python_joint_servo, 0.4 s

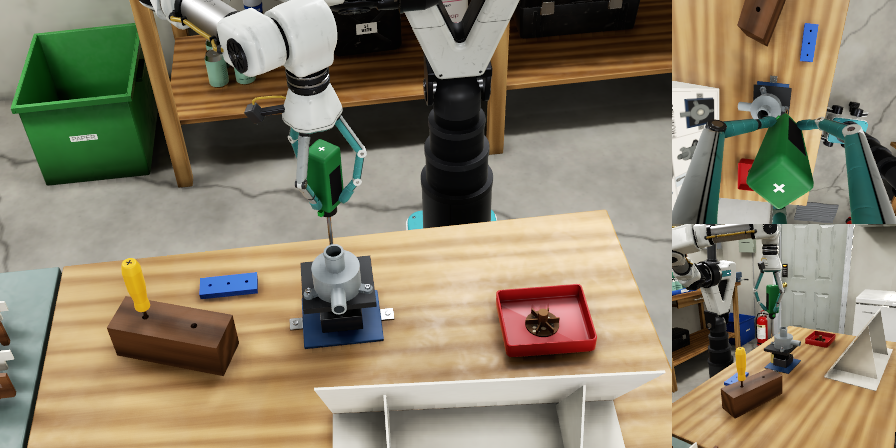R joints 134 52 -115 87 -69 97 54, 549 -281 238, 2 0 -100, -92 39 -2, 37, tips 0 -19 198, 15 20 197, -30 6 198. Torso joints 285. Camera 1637 -219 1198, -73 -3 -68, 4 100 -8
arm.servo_j([2.333, 0.914, -2.006, 1.524, -1.202, 1.687, 0.943])
arm.gripper.move(0.037)
arm.move_thumb(0.000, -0.019, 0.198)
arm.move_index(0.015, 0.020, 0.197)
arm.move_middle(-0.030, 0.006, 0.198)
torso.move(0.285)

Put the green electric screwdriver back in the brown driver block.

arm.servo_j([2.310, 0.911, -2.003, 1.367, -1.236, 1.722, 0.760])
arm.gripper.move(0.022)
arm.move_thumb(0.001, 0.000, 0.192)
arm.move_index(-0.025, -0.009, 0.175)
arm.move_middle(0.033, -0.001, 0.171)
